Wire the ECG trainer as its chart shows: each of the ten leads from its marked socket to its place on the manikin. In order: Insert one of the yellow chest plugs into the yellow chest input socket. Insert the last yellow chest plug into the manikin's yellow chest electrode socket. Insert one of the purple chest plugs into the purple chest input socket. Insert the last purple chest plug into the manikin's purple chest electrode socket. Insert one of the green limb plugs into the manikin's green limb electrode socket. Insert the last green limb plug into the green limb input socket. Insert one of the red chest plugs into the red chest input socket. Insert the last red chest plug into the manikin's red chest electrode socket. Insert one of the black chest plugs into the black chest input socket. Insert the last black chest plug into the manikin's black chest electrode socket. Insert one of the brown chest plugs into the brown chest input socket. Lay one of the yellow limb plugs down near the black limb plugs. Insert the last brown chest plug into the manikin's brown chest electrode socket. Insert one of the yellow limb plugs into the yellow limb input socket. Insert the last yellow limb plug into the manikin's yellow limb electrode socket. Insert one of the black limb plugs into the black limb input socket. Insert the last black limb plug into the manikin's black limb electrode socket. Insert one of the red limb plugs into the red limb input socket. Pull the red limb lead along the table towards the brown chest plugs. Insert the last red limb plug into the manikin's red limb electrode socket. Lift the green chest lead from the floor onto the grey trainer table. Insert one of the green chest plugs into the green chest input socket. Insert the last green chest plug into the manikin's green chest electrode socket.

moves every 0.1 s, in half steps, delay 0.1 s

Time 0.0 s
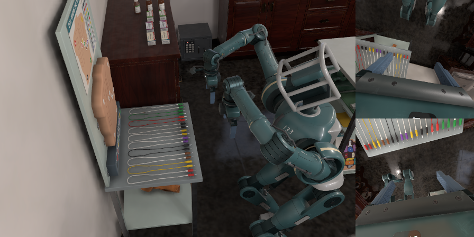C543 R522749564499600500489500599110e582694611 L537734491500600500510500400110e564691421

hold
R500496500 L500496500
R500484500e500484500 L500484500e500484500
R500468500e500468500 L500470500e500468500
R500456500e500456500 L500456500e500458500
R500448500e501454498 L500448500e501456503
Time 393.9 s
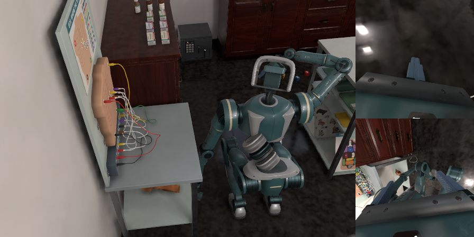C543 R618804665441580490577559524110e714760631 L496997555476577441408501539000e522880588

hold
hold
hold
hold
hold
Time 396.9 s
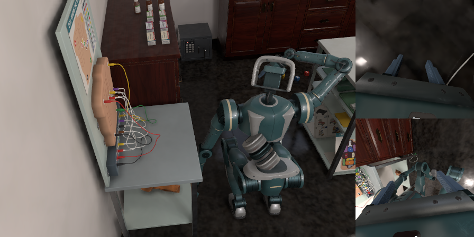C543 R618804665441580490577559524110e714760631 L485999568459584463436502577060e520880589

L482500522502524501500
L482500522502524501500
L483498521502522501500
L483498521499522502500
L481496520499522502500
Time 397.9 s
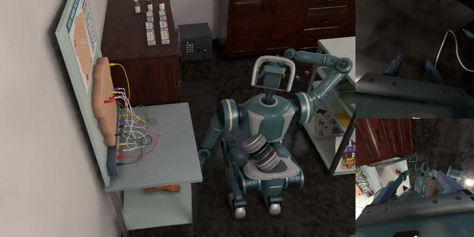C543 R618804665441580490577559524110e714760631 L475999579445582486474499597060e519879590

L484494519498520504500
L488494519500518504500
L489494517499516506500
L490494511498512504500
L496498504499506502500
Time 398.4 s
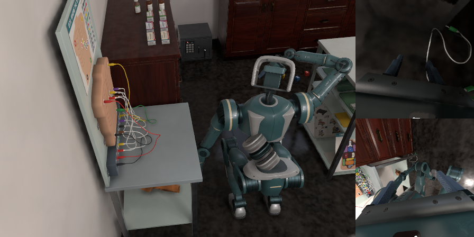C543 R618804665441580490577559524110e714760631 L472997584441580494490500599060e519879591

hold
hold
hold
hold
hold
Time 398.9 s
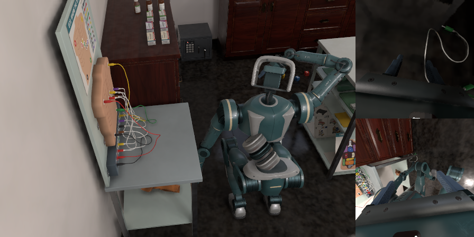C543 R618804665441580490577559524110e714760631 L472997584440580494490500600060e519879590

hold
hold
hold
hold
hold
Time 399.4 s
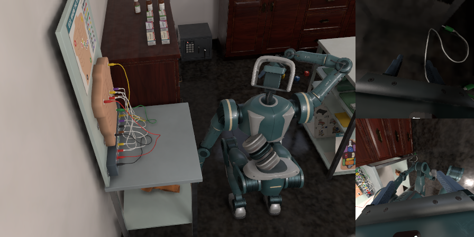C543 R618804665441580490577559524110e714760631 L472997584440580494490500600060e519879590

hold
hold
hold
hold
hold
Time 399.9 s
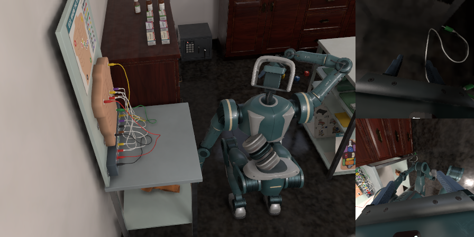C543 R618804665441580490577559524110e714760631 L472997584440580494490500600060e519879590

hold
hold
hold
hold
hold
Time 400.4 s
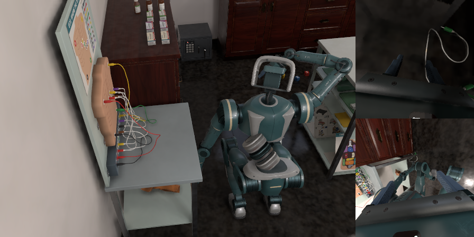C543 R618804665441580490577559524110e714760631 L472997584440580494490500600060e519879590

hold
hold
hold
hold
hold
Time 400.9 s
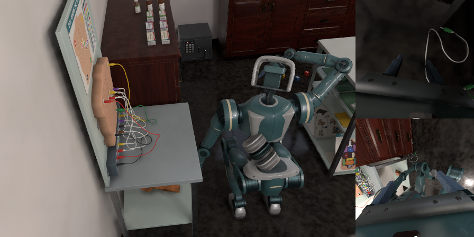C543 R618804665441580490577559524110e714760631 L472997584440580494490500600060e519879590

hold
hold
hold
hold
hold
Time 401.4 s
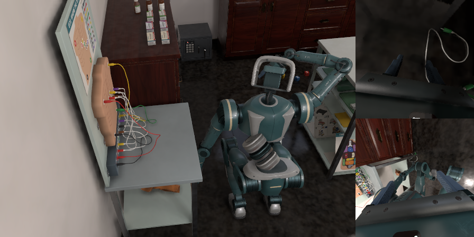C543 R618804665441580490577559524110e714760631 L472997584440580494490500600060e519879590

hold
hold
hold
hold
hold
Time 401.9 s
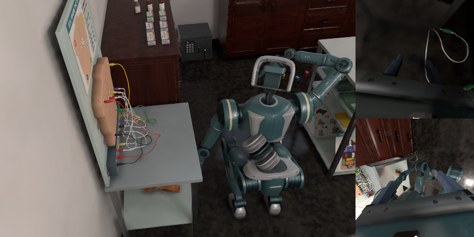C543 R618804665441580490577559524110e714760631 L472997584440580494490500600060e519879590

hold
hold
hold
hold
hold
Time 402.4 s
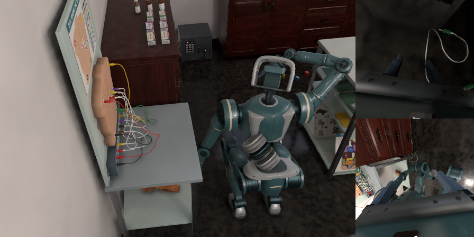C543 R618804665441580490577559524110e714760631 L472997584440580494490500600060e519879590

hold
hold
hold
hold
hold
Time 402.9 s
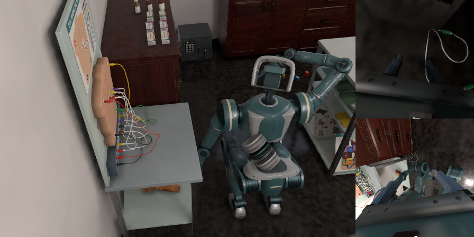C543 R618804665441580490577559524110e714760631 L472997584440580494490500600060e519879590

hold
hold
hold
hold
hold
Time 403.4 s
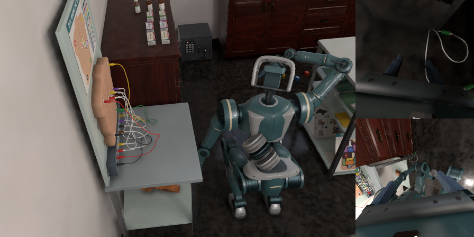C543 R618804665441580490577559524110e714760631 L472997584440580494490500600060e519879590

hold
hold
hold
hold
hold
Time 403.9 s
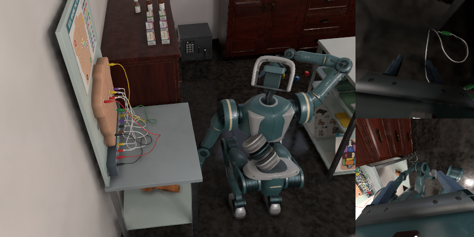C543 R618804665441580490577559524110e714760631 L472997584440580494490500600060e519879590

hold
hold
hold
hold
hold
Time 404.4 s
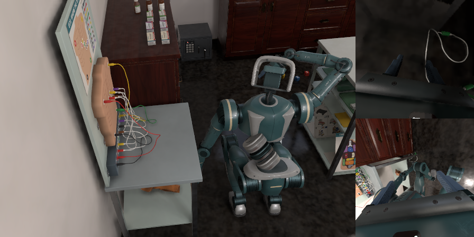C543 R618804665441580490577559524110e714760631 L472997584440580494490500600060e519879590

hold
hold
B504501500
B515503500
B529505500
L500500500 B536506500
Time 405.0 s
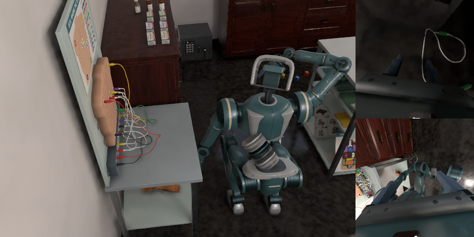C543 R615804673441580490577559524110e713760637 L469997592440580494490500600060e517879596

B531506500
B516503500
hold
hold
hold
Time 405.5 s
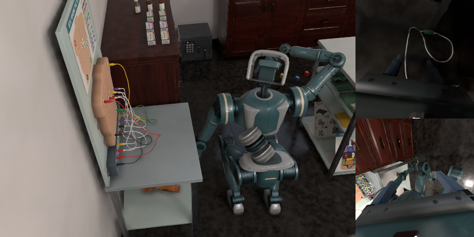C543 R614804679441580490577559524110e710760645 L468997598440580494490500600060e515879604

hold
hold
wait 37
L500500500500500500487
L504502496501496498500
L506504492500492496500
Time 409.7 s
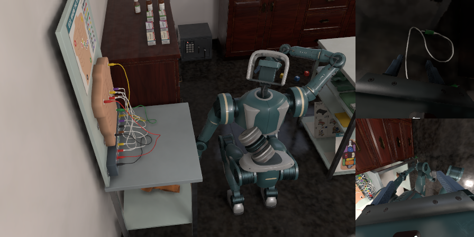C543 R614804678441580490577559524110e711760645 L468997597440580494489500599047e515879604

L507506490500490496500
L509506491500492496487
L512506490500492496500
L509504491502490496500
L509504491503490495495
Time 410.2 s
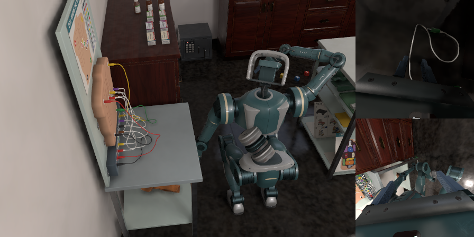C543 R614804678441580490577559524110e711760645 L470998595444582490482500598034e515879604

L509506496501494494500
L509506500501496494495
L515508501502496492500
L511506501501498494500
L511508501501498494500
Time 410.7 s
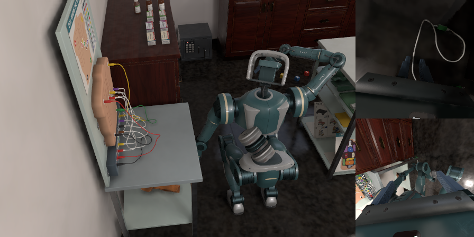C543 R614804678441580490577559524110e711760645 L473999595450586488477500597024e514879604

L509506500501500494500
L506504501502500496500
L505504503502500496500
L508504502
L504502500500500496500
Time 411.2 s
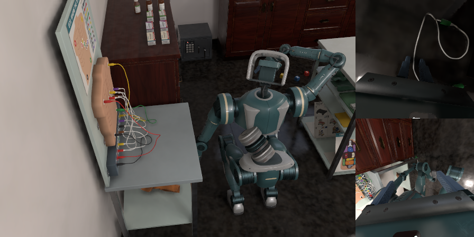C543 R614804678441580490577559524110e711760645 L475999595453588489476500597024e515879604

L506504501
L505504503502500496500
L508504502502500496500
L504502502502500496500
L506502501500500496500
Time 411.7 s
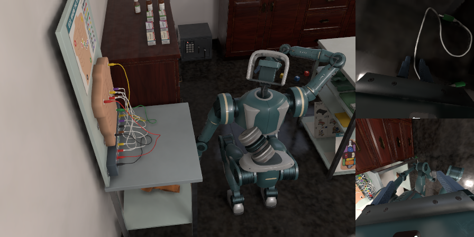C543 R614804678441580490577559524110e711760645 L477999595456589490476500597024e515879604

L506502501
L505504503502500496500
L508504502
L500500500500500500500
hold
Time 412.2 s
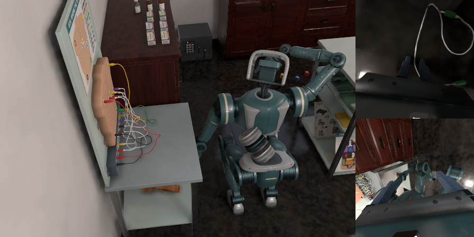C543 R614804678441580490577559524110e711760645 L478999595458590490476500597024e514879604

hold
hold
hold
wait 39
L501500498500500500476
hold
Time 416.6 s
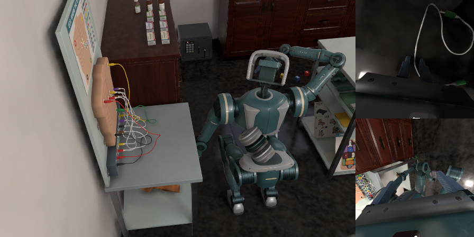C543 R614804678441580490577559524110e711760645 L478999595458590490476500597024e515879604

hold
hold
L500502500
hold
hold
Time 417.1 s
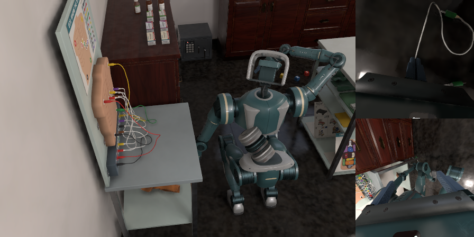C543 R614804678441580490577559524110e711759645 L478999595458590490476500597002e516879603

hold
L498500499
L492496498498500504500
L483490494497498510500
L478486491497498514500
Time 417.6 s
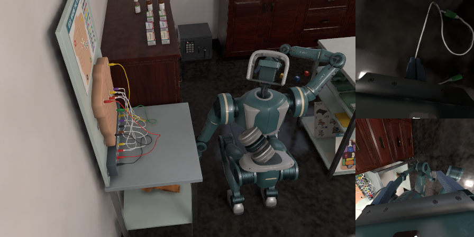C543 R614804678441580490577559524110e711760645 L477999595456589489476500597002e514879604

L479486492497498514500
L479488492496498513500
L481488493496496512500
L489492495498498508500
hold
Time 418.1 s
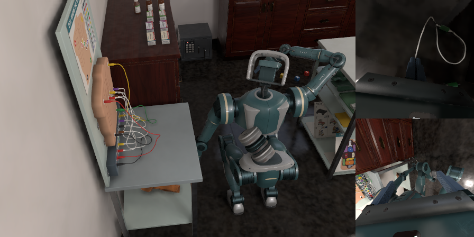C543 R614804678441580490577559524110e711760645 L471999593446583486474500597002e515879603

hold
hold
hold
hold
hold
